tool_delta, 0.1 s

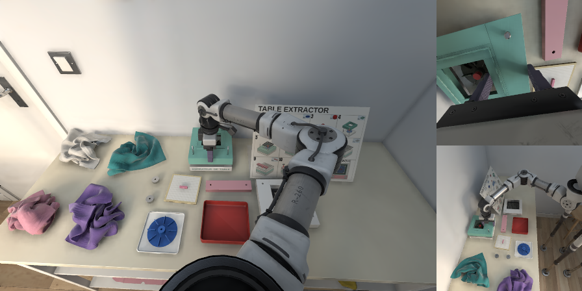R -31 593 541, -1 100 0, -1 0 -100, 72. Base. Head 2 46. Camera 678, 0 72 70, 100 0 0

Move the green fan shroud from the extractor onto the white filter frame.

R501499463501500500489 E500500
